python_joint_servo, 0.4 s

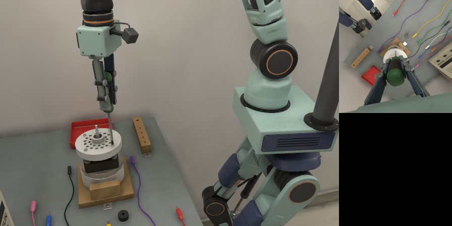R joints 1 18 22 95 -6 68 -140, 487 142 295, 0 2 -100, 31 95 2, 26. Torso joints 386. Base. Camera 385 810 642, -6 -86 -51, -100 7 0
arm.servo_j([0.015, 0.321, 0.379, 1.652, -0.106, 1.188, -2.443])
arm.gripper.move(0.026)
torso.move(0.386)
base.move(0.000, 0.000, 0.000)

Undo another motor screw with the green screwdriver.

arm.servo_j([-0.076, 0.311, 0.277, 1.644, -0.086, 1.196, -1.801])
arm.gripper.move(0.000)
